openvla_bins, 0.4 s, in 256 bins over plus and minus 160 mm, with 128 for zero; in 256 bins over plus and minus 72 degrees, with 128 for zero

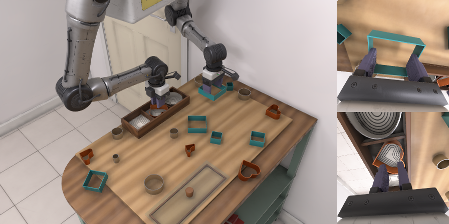R -44 -42 1310, 3 74 67, 71 46 -54, 22. L 198 -111 1381, 4 75 66, -70 49 -52, 66. Base. Camera 928, -3 -75 -66

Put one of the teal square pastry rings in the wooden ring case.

178 153 87 130 131 135 22 81 138 106 128 128 128 186 128 128 128
